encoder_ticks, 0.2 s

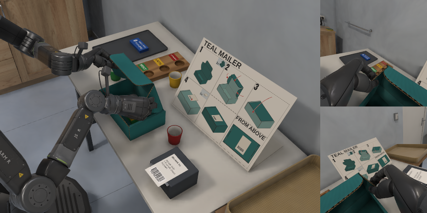R joints 21 30 -39 114 -11 -61 113, 535 -128 165, 60 54 -59, 72 -69 10, 0, tips 16 40 124, 24 54 126, 7 52 125, -10 40 61, -21 40 55. L joints 32 23 -64 116 -29 -104 140, 477 108 165, 78 -21 -59, -33 -94 -11, 0, tips 16 -39 124, 20 -53 126, 5 -50 125, -10 -43 56, -22 -42 51. Torso joints 346. Base. Camera 266 -939 974, 25 67 -70, 94 -34 1
2284,2384,1608,3340,1920,1350,3330,0,16,40,124,24,54,126,7,52,125,-10,40,61,-21,40,55,2411,2308,1317,3366,1716,870,3635,0,16,-39,124,20,-53,126,5,-50,125,-10,-43,56,-22,-42,51,346,0,0,2048

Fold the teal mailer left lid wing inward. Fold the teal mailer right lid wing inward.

2246,2320,1597,3343,1795,1315,3387,0,18,61,115,20,39,121,6,42,120,-10,40,59,-21,40,53,2374,2224,1329,3305,1619,846,3647,0,16,-61,115,19,-36,120,5,-42,121,-11,-42,56,-22,-42,51,345,0,0,2048
